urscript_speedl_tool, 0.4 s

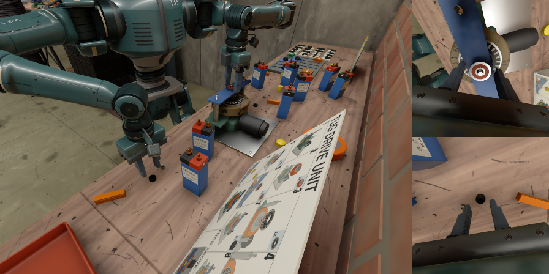R -152 405 352, 0 100 0, -67 0 -74, 35. L 98 290 641, 0 100 0, 40 0 -91, 56. Base. Camera 1315, 1 64 77, 100 -1 0

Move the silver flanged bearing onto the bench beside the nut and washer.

speedl(in_tool([0.000, 0.000, 0.000, 0.00, 0.00, 0.00]), a=5) # right
rq_move(173) # right
speedl(in_tool([0.000, 0.000, 0.000, 0.00, 0.00, 0.00]), a=5) # left
rq_move(254) # left
set_base([0.000, 0.000, 0.000])
